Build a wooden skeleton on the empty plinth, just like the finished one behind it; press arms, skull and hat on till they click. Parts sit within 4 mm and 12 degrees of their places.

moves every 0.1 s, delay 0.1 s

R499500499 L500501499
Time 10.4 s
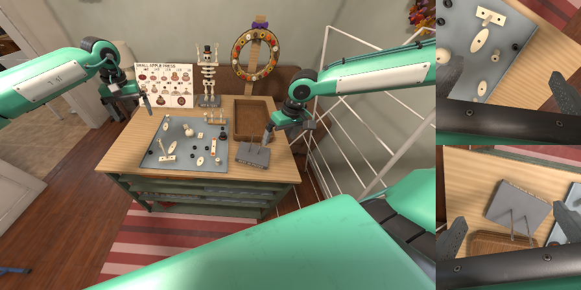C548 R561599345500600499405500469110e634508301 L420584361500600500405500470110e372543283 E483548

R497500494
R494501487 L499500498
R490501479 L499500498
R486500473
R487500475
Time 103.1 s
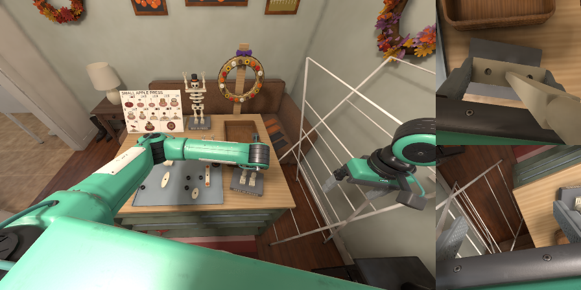C547 R597600295500600499402500518110e651505232 L541639349511588545597500476083e443596334 E511547

hold
hold
L498502500500500501510
L499502500500500501508
L499501499
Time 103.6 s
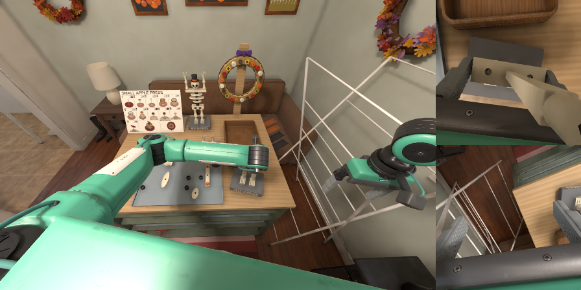C547 R597600295500600499402500518110e651505232 L540641349511588545597500476092e443597333 E511547

hold
L499500499
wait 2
L497489493
L495477487500501499500
L488472484500504500500
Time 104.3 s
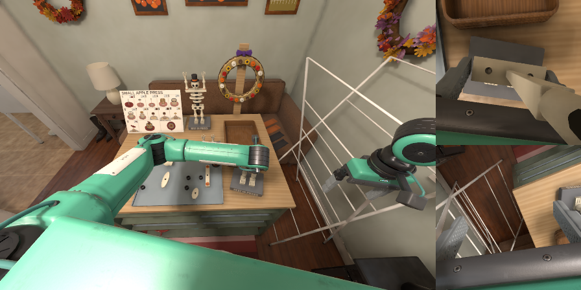C547 R597599295500600499402500518110e651505231 L540641349511589545597501476091e443596334 E511547

L480476485500507500500
L473492493500512500500e465488504
L467510501500517500500
L464520506500518500500
L465522507500518500500
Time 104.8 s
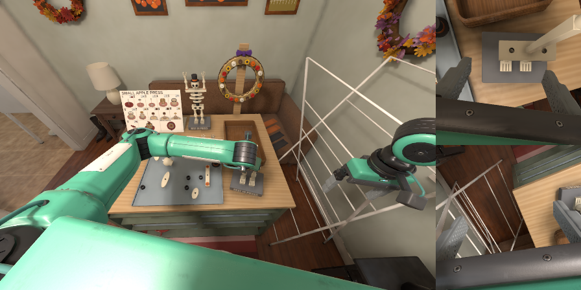C547 R597599295500600499402500518110e651505232 L529632343519588543591500459091e428591335 E511547

L465523507500519500500
L466523507500519500460
L465523507499519500460
L465523506499518500460e458488485
L465523506500518500470e462487485
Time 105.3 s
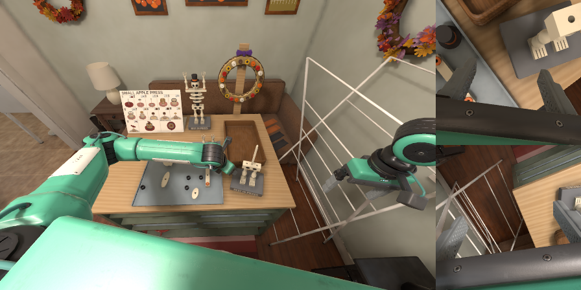C547 R597599295500600499402500518110e651505231 L513643346532588535573500432079e401590327 E511547

L465523506500518500500e465486485
L465523506500518500500
L466522506500518500500
L465522506500518500500
L464522507500519500500
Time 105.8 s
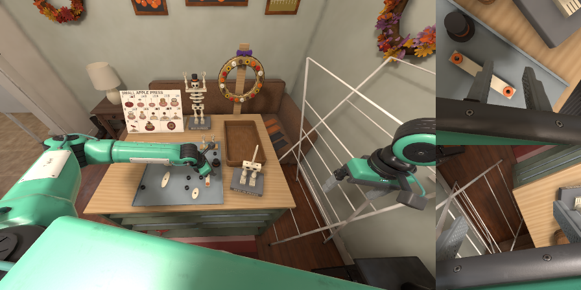C547 R597599295500600499402500518110e652505231 L493656350542588520543500410038e384584318 E511547

L466522506500519500500
L468521505500517500500
L474517504501514500500
L482511502501510500500
L491506500e498495500
